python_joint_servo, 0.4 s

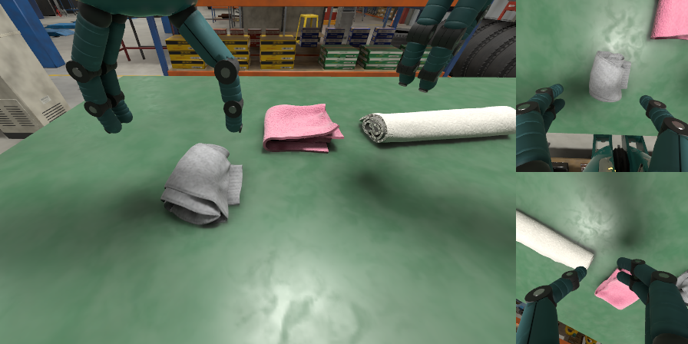R joints 72 59 -50 109 -100 101 113, 455 -211 968, 8 -5 -100, -63 77 -9, 43, tips 0 -31 145, 12 29 147, -12 29 147. L joints 107 51 -96 114 -82 70 -10, 387 90 937, -1 2 -100, -4 -100 -2, 110, tips 0 64 145, 12 -63 147, -12 -63 146. Torso joints 479. Base. Head 0 43. Camera 191 0 1039, 73 0 -68, 0 -100 0
right.servo_j([1.264, 1.031, -0.881, 1.905, -1.744, 1.767, 1.967])
right.gripper.move(0.043)
right.move_thumb(0.000, -0.031, 0.145)
right.move_index(0.012, 0.029, 0.147)
right.move_middle(-0.012, 0.029, 0.147)
left.servo_j([1.866, 0.887, -1.674, 1.994, -1.429, 1.226, -0.181])
left.gripper.move(0.110)
left.move_thumb(0.000, 0.064, 0.145)
left.move_index(0.012, -0.063, 0.147)
left.move_middle(-0.012, -0.063, 0.146)
torso.move(0.479)
base.move(0.000, 0.000, 0.000)
head.move(0.000, 0.749)

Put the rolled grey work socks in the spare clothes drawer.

right.servo_j([1.374, 0.916, -0.980, 1.759, -1.744, 1.762, 2.214])
left.servo_j([1.833, 0.849, -1.695, 1.973, -1.476, 1.198, -0.170])
left.move_middle(-0.012, -0.062, 0.147)
